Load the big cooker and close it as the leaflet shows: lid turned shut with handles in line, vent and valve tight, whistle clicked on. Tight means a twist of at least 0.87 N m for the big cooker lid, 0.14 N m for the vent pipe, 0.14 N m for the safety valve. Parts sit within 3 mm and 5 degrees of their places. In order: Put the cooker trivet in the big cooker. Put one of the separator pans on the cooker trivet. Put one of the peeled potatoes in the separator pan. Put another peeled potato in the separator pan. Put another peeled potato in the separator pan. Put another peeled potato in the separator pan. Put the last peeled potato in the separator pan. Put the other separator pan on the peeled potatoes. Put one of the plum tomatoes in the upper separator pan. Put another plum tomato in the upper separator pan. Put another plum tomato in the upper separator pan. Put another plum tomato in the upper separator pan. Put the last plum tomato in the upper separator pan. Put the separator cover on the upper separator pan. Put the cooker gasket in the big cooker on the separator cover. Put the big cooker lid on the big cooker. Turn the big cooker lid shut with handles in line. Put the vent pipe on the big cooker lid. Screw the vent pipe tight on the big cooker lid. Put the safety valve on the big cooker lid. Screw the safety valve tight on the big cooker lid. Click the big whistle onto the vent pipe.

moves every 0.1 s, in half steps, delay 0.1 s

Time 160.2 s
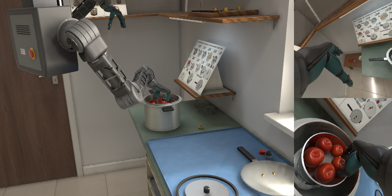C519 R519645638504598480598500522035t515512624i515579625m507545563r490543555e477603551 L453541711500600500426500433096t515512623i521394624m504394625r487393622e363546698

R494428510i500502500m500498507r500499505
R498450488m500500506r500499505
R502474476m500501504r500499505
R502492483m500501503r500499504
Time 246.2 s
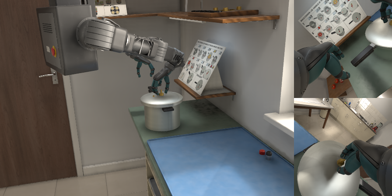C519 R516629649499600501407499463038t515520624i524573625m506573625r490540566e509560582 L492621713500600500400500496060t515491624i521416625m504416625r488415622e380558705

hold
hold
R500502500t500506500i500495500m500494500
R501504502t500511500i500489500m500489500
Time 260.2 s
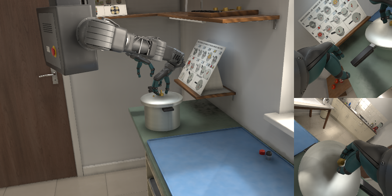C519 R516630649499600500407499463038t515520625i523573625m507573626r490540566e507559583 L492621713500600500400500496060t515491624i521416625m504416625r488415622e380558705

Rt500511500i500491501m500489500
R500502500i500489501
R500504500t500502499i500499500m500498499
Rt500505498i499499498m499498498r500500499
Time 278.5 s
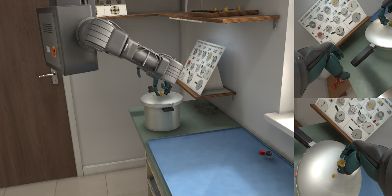C519 R516631649500600500584500554037t515520624i524572625m506572625r490541563e525575547 L492621713500600500400500496060t515491624i521416625m504416625r488415622e380558705

R500498500501414502500i500501500m501501501r500500502
R500498500501416502500t500501500r500500501e530464460
R500498500503444501500
R502498499503478501500
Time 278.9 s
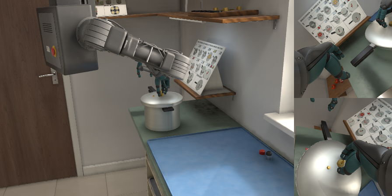C519 R516630649501600499539500592038t515520624i524573626m507573626r490541565e530568539 L492621713500600500400500496060t515491624i521416625m504416625r488415622e380558705

R497500499501494502500
hold
hold
R499502498t500503500i500496500m500496500
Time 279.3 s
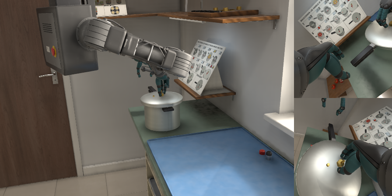C519 R516630649500600500534500594038t515520624i524573626m507573626r490540565e531568538 L492621713500600500400500496060t515491624i521416625m504416625r488415622e380558705

R498504497t500512500i500487500m500487500
hold
Rt500503499i500497499m500498499
Rt501511496i499495497m499497497r500500499
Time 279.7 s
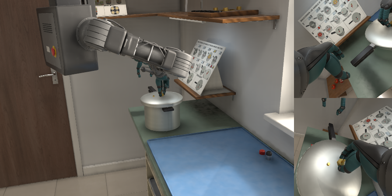C519 R516631649500600500534500594022t515527625i524564626m507564626r490540566e531568538 L492621713500600500400500496060t515491624i521416625m504416625r488415622e380558705

Rt502523492i498490496m499491495r500500497
Rt503529489i498486495m499487494
R500500500500504500500t503527490i498486495r500500497
R500500500500524500500t503527490i498485495m500488495r500500497
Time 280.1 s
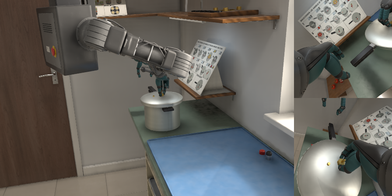C519 R516631649500600500534500594018t515530623i524564625m506563624r490540563e531568538 L492621713500600500400500496060t515491624i521416625m504416625r488415622e380558705

R501500502500544500500
R499502503500554500500r500501497
R500502500499556498500e481520531
R500504500499556498500t507527490r500501497
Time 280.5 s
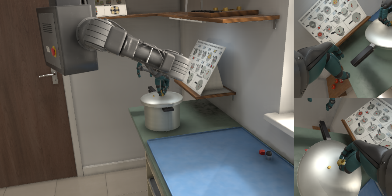C519 R516630649499600500562500579017t511530623i525562624m507563624r490541559e527573542 L492621713500600500400500496060t515491624i521416625m504416625r488415622e380558705

R502504499499558498500
R502504499498558501500t510528489i497489496m499487494r500501498
R502504499498554501500
R501506497497534499500t512527489i497490497r500501499
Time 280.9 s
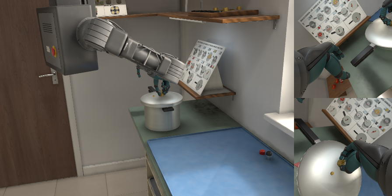C519 R516630649499600501588500547015t509531623i524560624m507563624r490542556e522577550 L492621713500600500400500496060t515491624i521416625m504416625r488415622e380558705

hold
Rt508520493i498492497m499490496
R497510499
R497510499500500500500t506517494i499493498
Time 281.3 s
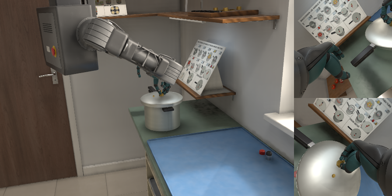C519 R516629649500600500592500538008t511537621i523559623m507561624r490543556e521578551 L493621713500600500400500496060t515491624i521416625m504416625r488415622e380558705

R497508499t505510497i500498499m499496498r500499503e503496501
R497508499498496501500t504495501i501507501m500505500r500499505
R497508499498470501500t504485503i501514502m500512501r500497507
R499506498501440502500t504482503i501514502m500513502r500498507
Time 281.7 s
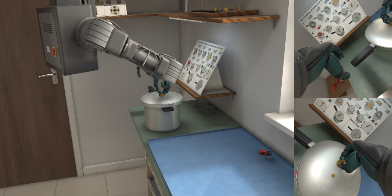C519 R516629649500600500589500546015t512535621i524566624m506566624r490541561e522576550 L492621713500600500400500496060t515491624i521416625m504416625r488415622e380558705

R499506498501426502500t504480503m500508501r500499505e533476449
R494510497501424502500t503481503i500502500
R495508498501424502500t501487502
R500498500501428502500t499500500e524464470
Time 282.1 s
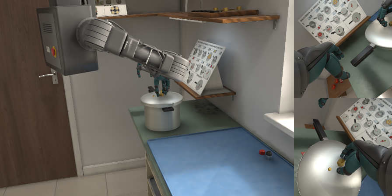C519 R516631649500600500552500585044t517514625i524573625m506573625r490540566e529571540 L492621713500600500400500496060t515491624i521416625m504416625r488415622e380558705

R503496501503454501500t499505499
Rt499506499
R497502499500496500500
hold
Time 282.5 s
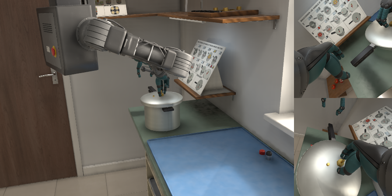C519 R516630649500600500534500594039t515519624i524573625m506574625r490540566e531568538 L492621713500600500400500496060t515491624i521416625m504416625r488415622e380558705

hold
R500502500t500505500i500494500m500494500
Rt500511500i500488500m500488500
R498502501t500511500i500488500m500488500
Rt500509500i500495500m500495500
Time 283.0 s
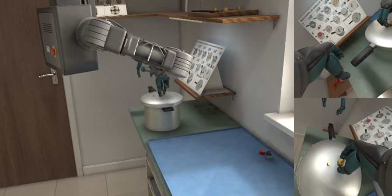C519 R516631649500600500534500594028t515524624i524567625m506568625r490540566e531568538 L492621713500600500400500496060t515491624i521416625m504416625r488415622e380558705

R499502498t500503499i499497499m500498499
Rt501515495i498492497m500493496r500500498
Rt503526490i497486495m499487494r500500497
R500502500500504500500t503528489i498484494m499486493
R500502500500524500500t504528489i498483494m499485494r500500497
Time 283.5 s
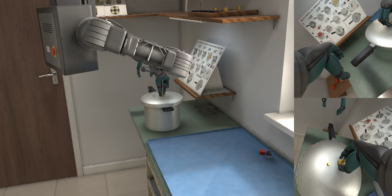C519 R516630649500600500534500594019t515529624i524564625m506563625r490540564e531568538 L492620713500600500400500496060t515491624i521416625m504416625r488415622e380558705

R500502500500544500500r500500497
R499504498500554500500
R499504498498556501500t506528489r500501497e481522531
R500506500497558499500
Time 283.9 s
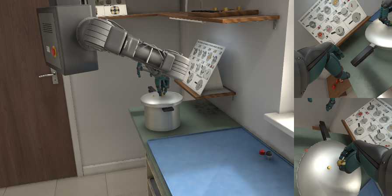C519 R516630649500600501557499582016t512531623i525561625m506562625r490540560e528572540 L492621713500600500400500496060t515491624i521416625m504416625r488415622e380558705

R499506498499558498500t510526490r500501497
R501508497499558498500t512523492i497489496m500487494
R498510497498554501500t507516494i498492497m500490495r500501498
R498510497498534501500t507515495i498493498
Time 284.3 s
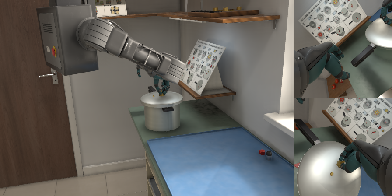C519 R516629649500600501588499547007t509537621i524557623m507561625r490542557e522577550 L493620713500600500400500496060t515491624i521416625m504416625r488415622e380558705

R498510497497514499500t508513495i498494498m499491495r500501499
R497510495t508512496i498496498m499491496
Rt508510497m499492496
Rt508509498i499497499m499493497
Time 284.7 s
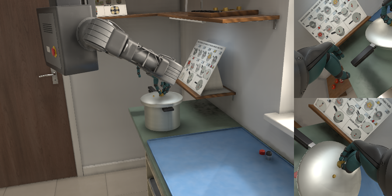C519 R516629649500600501592499538007t508537621i523557623m507561625r490543556e521578551 L493620713500600500400500496060t515491624i521416625m504416625r488415622e380558705

Rt508503500i499501500m499497498r500499502
R498508497498496501500t507492503i500509502m500506500r500498506e505494497
R498508497498470501500t507484503i501515502m500511500r500498508e518486476
R498508497501442502500t506482503i501515502m500512501r500500507e528480456
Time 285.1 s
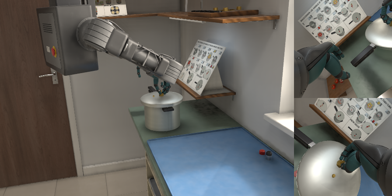C519 R516629649501600500589500546016t511535622i524565625m506566625r490541561e523576550 L493620713500600500400500496060t515491624i521416625m504416625r488415622e380558705

R496508498501428502500t506480503r500500505e530478448
R494510497499424503500t505481503i499503500e528476452
R494510497501424502500t503483502e526472457
R501496502503430501500t499499500i500499500
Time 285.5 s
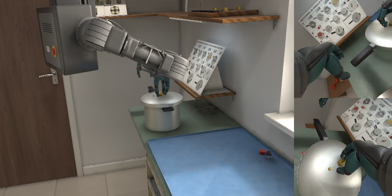C519 R515631649500600499558501582043t517516625i524574626m506573625r490541566e527572542 L492621713500600500400500496060t515491624i521416625m504416625r488415622e380558705

R503496501503456501500t498505500
Rt498507500
R498500501501496502500
R500500500
